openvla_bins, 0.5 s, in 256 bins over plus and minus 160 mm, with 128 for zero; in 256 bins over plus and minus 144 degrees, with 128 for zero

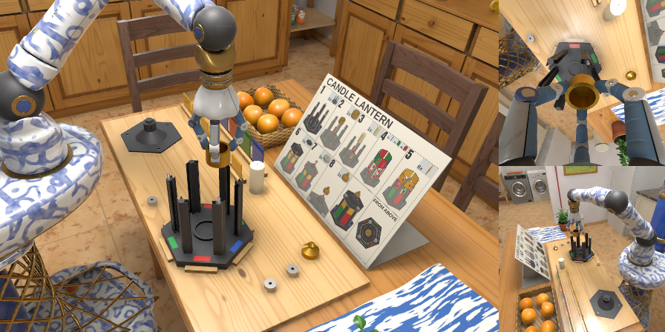R -65 -35 885, -3 79 61, 85 34 -41, 44, tips 0 -30 145, 26 15 146, -26 15 145. Base. Camera 763, 3 -79 -61

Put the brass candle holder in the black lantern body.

108 140 118 128 129 128 52 128 128 128 128 128 128 128 128 128 128 128 128
